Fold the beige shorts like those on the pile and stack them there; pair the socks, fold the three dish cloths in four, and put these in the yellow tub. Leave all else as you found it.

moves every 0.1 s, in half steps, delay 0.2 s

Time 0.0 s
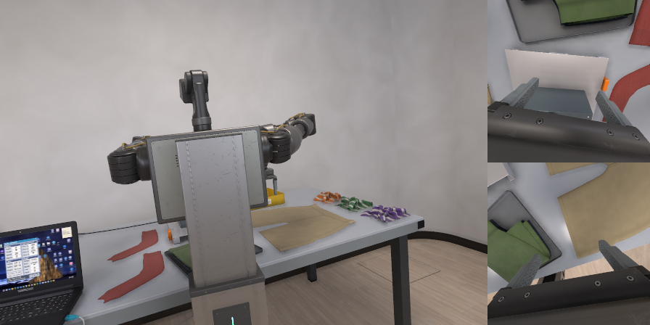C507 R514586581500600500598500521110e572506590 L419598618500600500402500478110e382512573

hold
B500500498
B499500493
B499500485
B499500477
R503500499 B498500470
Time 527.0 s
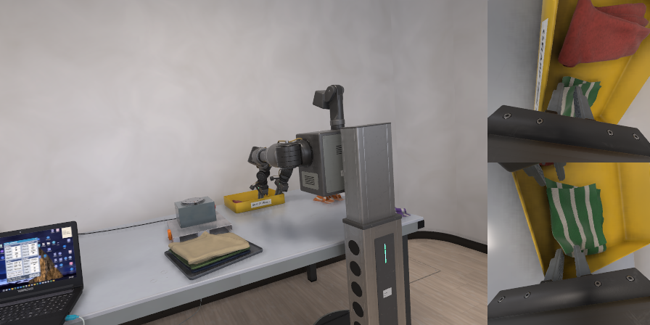C507 R544627741464588532469456584020e619544688 L515627729484590541468456584021e514542645

R507444481486500496500 L508444482487500494500
R509446480483500494500 L507446479483500494500
R508444477481500493500 L509444480481500493500
R508446477479498493500 L508446477479500493500
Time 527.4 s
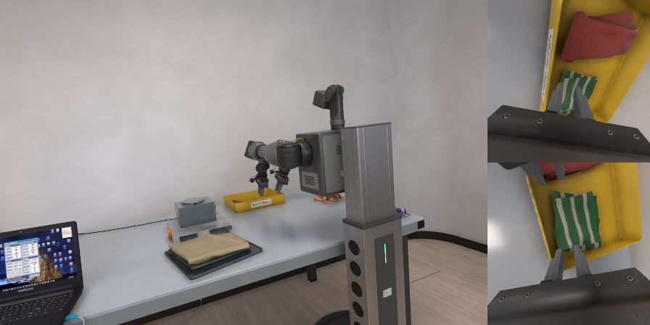C507 R546616737466590526468462587020e622536690 L516616725487593535467462587021e511533644

R508448477480498491500 L506448477479500493500
R507458481482500492500 L507458481481500493500
R504470486487500494500 L504470486486500496500
R503486493493500497500 L503484493
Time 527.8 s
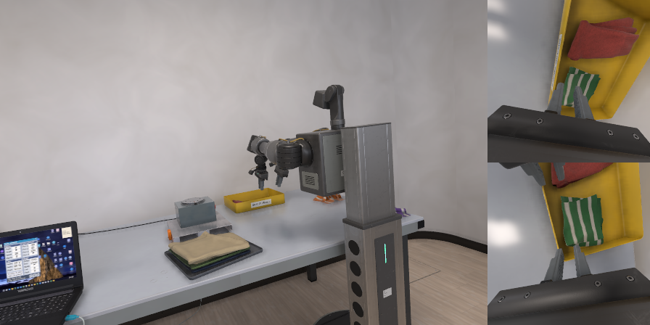C507 R548605732470595514466476591020e618528688 L518605721492597523466476591021e517527645

hold
L501500498498500499500
R500498500
L500500500
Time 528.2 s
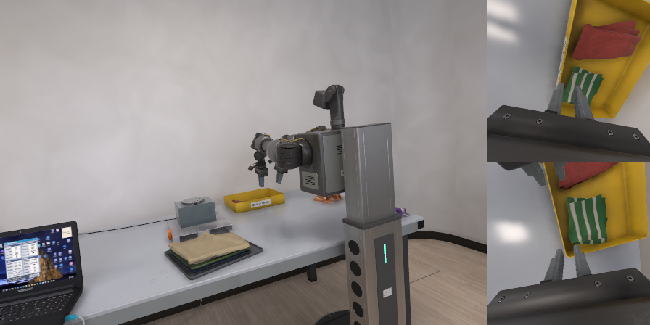C507 R548601730473596508465483592020e615526685 L518601719494598517465482592021e522525646

hold
hold
hold
B500500499
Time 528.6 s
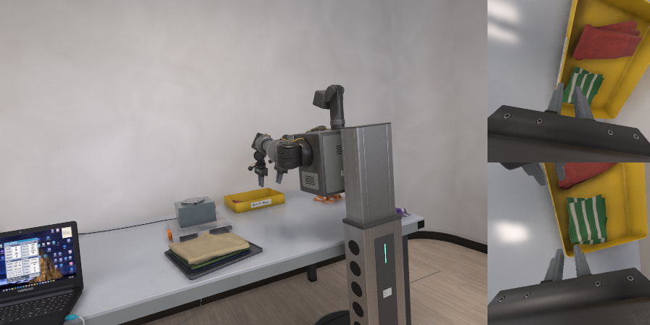C507 R548601730473596508465483592020e615526685 L518601719494599516465483592021e523525647

B499500491
B496500476
R504500502 L504498500 B493500459
R508498502 L509498500 B491500444
R509498500 B489501433
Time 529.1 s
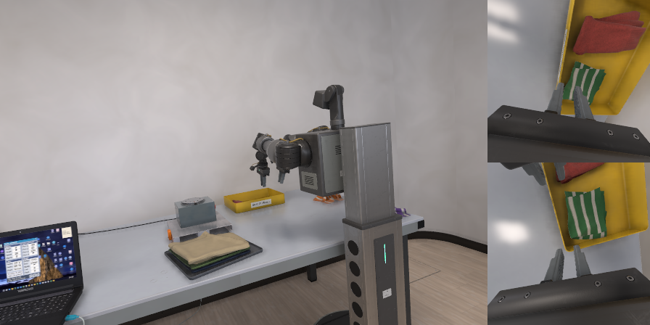C507 R555601732474596509469483593020e618526684 L524602722495599516469483594021e525525648

L505498503 B488501427
L502498501 B488501427
B489501431
B490501441
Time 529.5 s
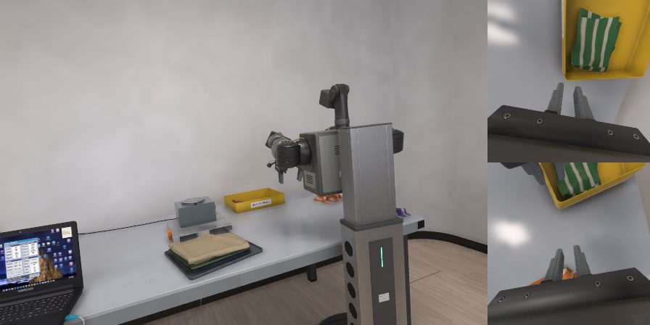C507 R590601735476596514487483598020e641526678 L558601731498598517487483598021e543525658

B492500454
L496500500 B494500471
R496500500 L494502499 B497500488
R493500501 L491502500
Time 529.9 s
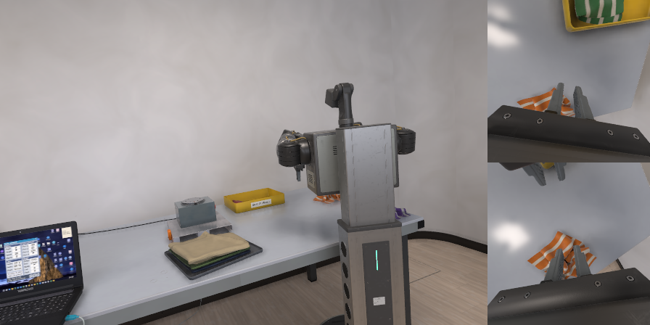C507 R618601733478596518502482598020e661526667 L586601734500598517503483598021e562526664

hold
hold
hold
hold
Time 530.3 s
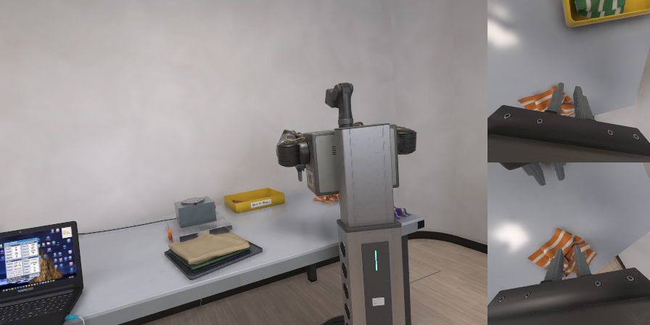C507 R619601733478596518503483598020e663526665 L587602734501599517504483598021e563525665

hold
hold
hold
hold
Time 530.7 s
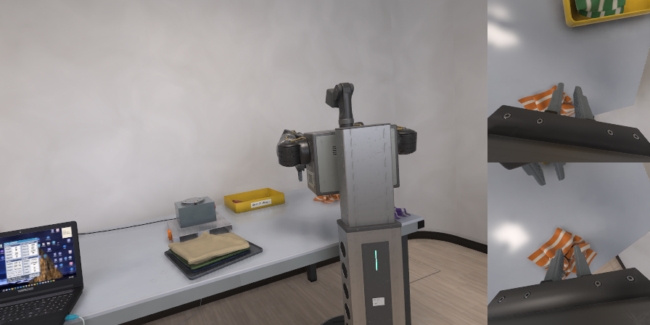C507 R619601732478596518503483598020e663526665 L587601733501598517504483598021e563525665

R503500499500500500480 L503500497500500500480
R515500496498496499500 L516500490498496499500
R531502495497490497500 L530502479498490499500
R550504492498484495500 L548504467496486498500
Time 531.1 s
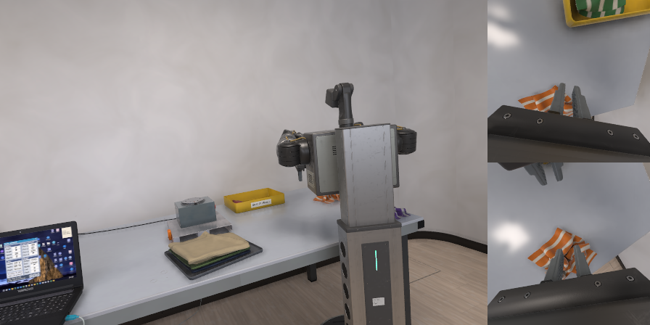C507 R619601732478596518503483598020e663526665 L587602733501599517503483598008e563525665

R561508488496480494500 L560508457495482497500e515492496
R567512485494480493500 L564512453495480497500
R563516483494478493500 L562516452495480497500
R558520480494478493500 L559520454495480497500e527506495
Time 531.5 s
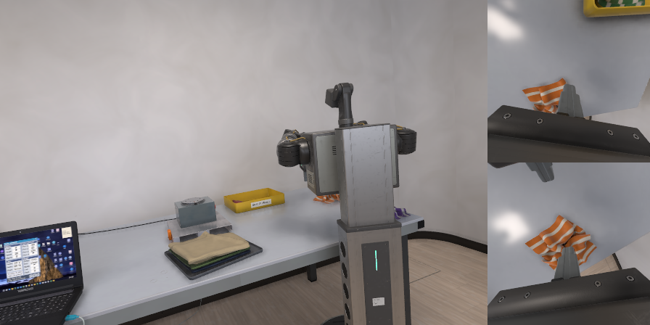C507 R629603731480597513491485598000e669525666 L597603727501599515493485599000e565525664

R553524481495478491500 L556522455495480497500e525500494
R551524480495480491500 L553522456495480497500e525502494
R548526478497478492500 L552526454495480497500e522508495
R544530476497474492500 L549530457495478496500
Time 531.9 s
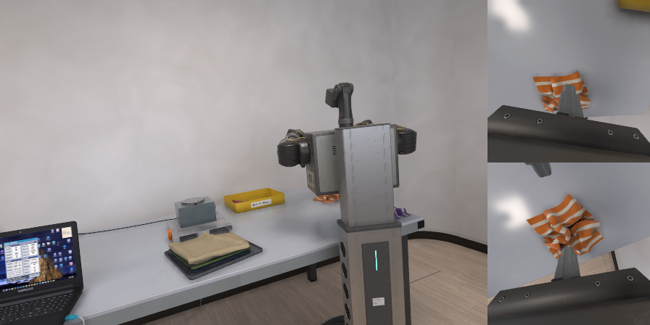C507 R641607727484598507476489596000e677524666 L609607717500599511478489597000e570525663

R540538475499472493500 L547536456497478497500
R539544474500472491500 L544544457497476497500
R534548474502472492500 L541550459497478497500
R525540479501476494500 L532542469499482497500
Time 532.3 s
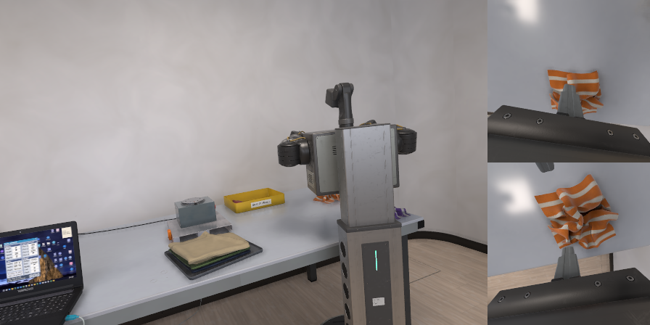C507 R650614723488599503458492591000e683525666 L619613709501600509463492593000e574528663

R518530484500484496500 L522530477499486497500
R509514491499492497500 L510516487
hold
L500500500500500500500
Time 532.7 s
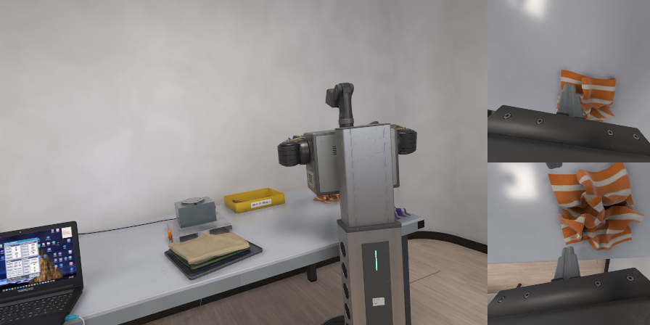C507 R655621719492600502445494584000e688528666 L625621703502600508452494588000e577535662

R500500500
R500500500
R499506502502500501500 L500506500
R497516503505500503500 L501516503
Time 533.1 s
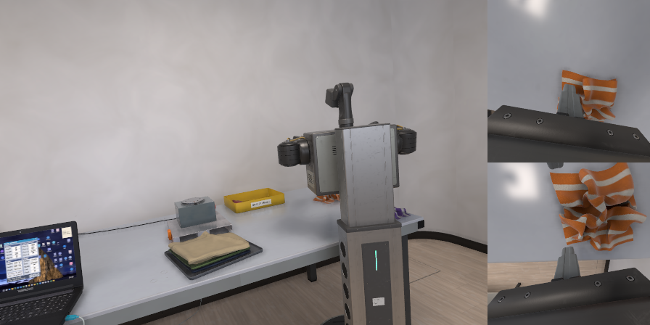C507 R655621718492600502445494583000e688528666 L625621703502600508452494588000e578535662

R496530505509500504500 L501530503
R497540505510500507500 L503540503
R497548507510500507500 L503548503
R497552505506500505500 L501552503
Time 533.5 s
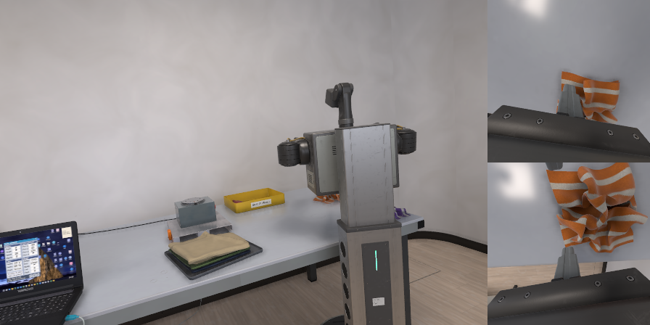C507 R654625719490599506445490583000e690530666 L625625703502600508452494588000e579537662

R496544505505500503500 L499544502
R498532504 L500534500
R499520502 L500520500
hold
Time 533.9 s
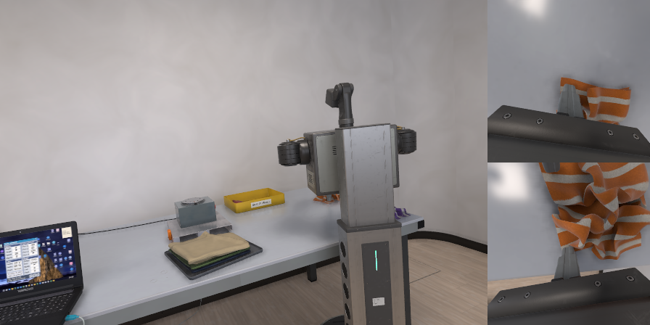C507 R654635720487599510445484582000e692537666 L626635704502600508452494588000e581544660

hold
hold
hold
L498500499
R500502500 L500502500
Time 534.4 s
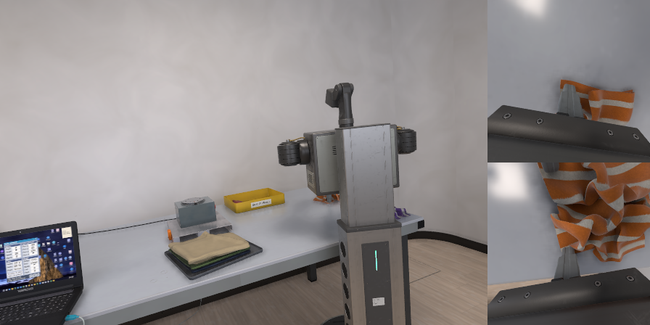C507 R654637720487599511446484582000e692539666 L626637704502600508452494588000e582546660

L500504500
R498502499
R498502499 L500502500
R498504499 L500502500
hold
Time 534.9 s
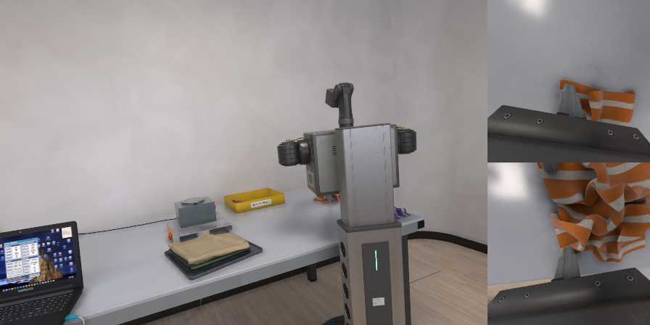C507 R654637721487599511446484582000e692540666 L626637704502600508452494588000e582547660

L500502500
hold
hold
hold
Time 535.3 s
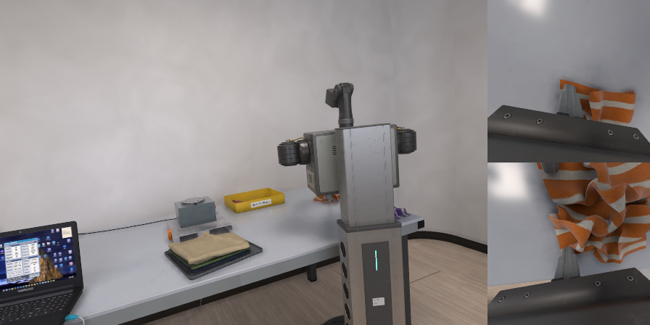C507 R654638721487599511446484582000e692540666 L626638704502600508452494588000e582547660

R500500500
L498502499
R500502500
L500504500
R500502500
L500504500
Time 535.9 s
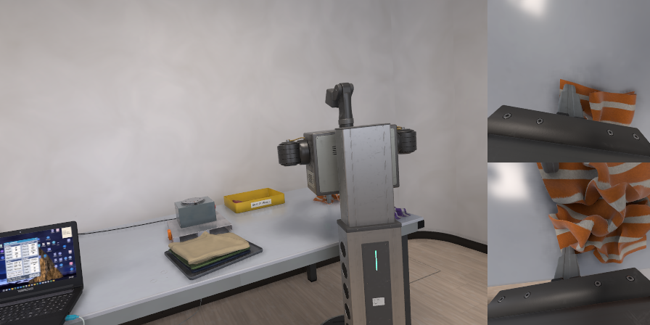C507 R654638721487599511446484582000e692540666 L626638704502600508452494588000e582547660

R500502500
hold
R499504502
hold
hold
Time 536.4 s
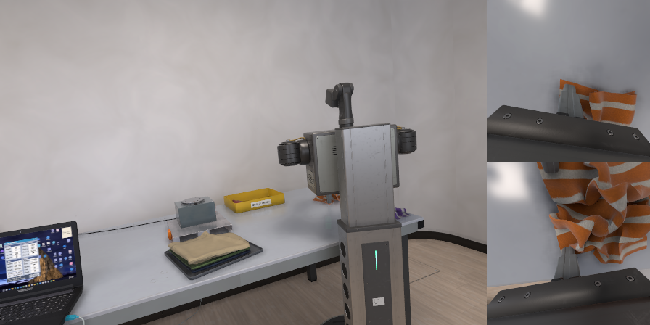C507 R654638721487599511446484582000e691540666 L626638704502600508452494588000e583548659

R500502500
hold
R500502500500500500540 L500502500500500500540
R500502500500500500540 L500502500500500500540
R500502500499500502540 L500502500500500500540
R501506498497500501534 L500504500500500500540
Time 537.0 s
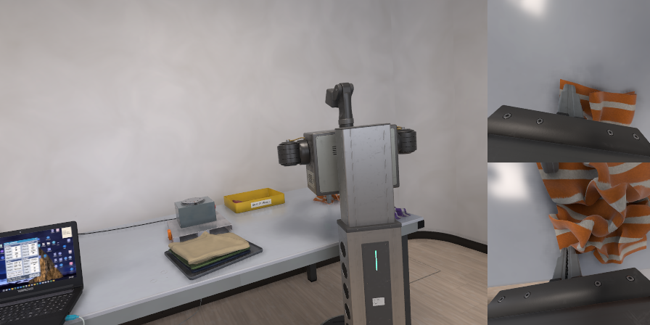C507 R654638721487599511445484582009e691540666 L626638704502600508452494588002e583548659

R503506499 L501504498500500500527
hold
R503508499500500500500
hold
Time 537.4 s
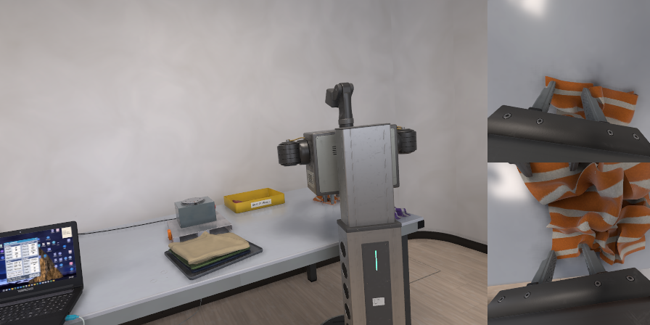C507 R653637721487599510445484582049e691540666 L626638703502600508452494588050e582547660

R503506499 L502504501
R503504499
hold
hold
hold
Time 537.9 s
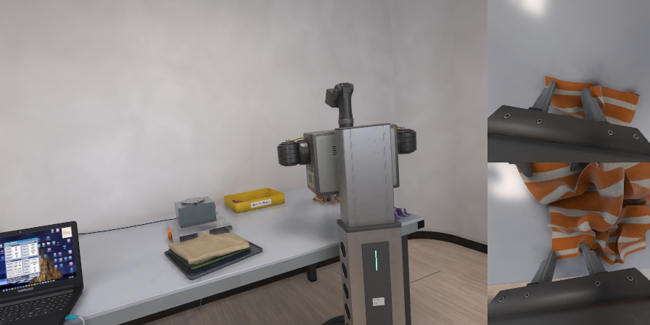C507 R654637721487599510445484582050e691540666 L626638703502600508452494588050e582547660

R503506499496500498500 L500504500500500500500
R503510497490500493500 L502506496496500498500
R503512495483500490500 L504510495493500497500
R503512493481500489500 L505510494493500497500
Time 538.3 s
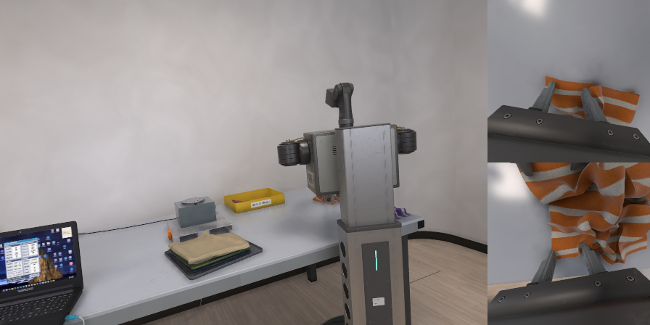C507 R654637720488599509445486583050e691540666 L626638703502600507452494588050e582547660

R503510495485500491500 L504508495495500497500
hold
L503506499
hold
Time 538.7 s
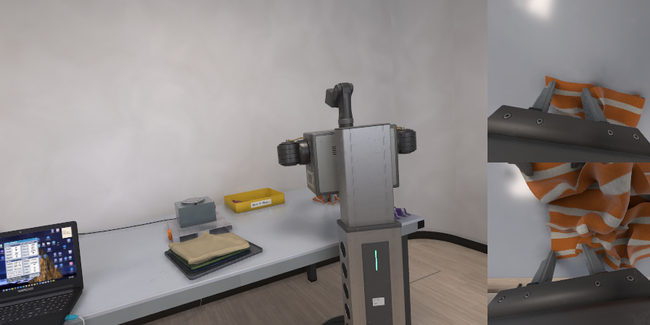C507 R654638719495600498445499583050e678542667 L626638702504600503452500588050e584548659

hold
hold
hold
R501506498
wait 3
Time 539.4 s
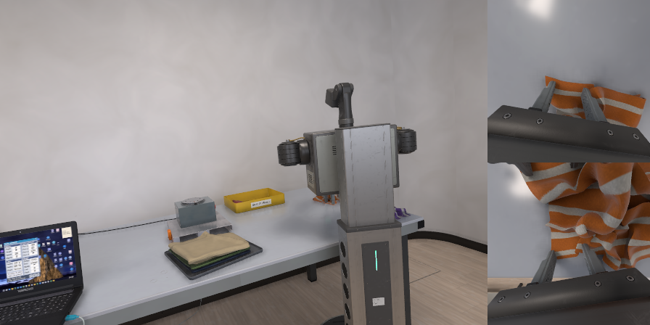C507 R654638719495600498445499583050e677543667 L626638702504600503452500588050e584548659

R500508500500500500490 L500508500500500500490
R500508500500500500490 L500508500500500500490
R500506500500498500490 L502506501500500500490
R500506500498498499490 L502506501500500500490
R500508500498500499490 L502508501500500500490
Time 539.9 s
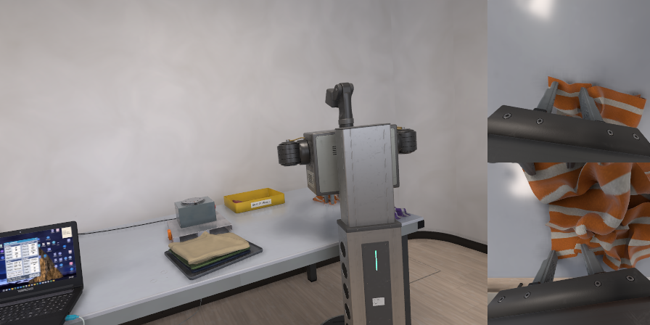C507 R654638719495600498445499583040e677543667 L626638702504600503452500588040e584548659

R500508500500500500490 L502508501500500500490
R502508501499500502490 L499508502500500500490
R502508501499500502490 L499506502500500500490
R500508500498500499490 L499508502500500500490
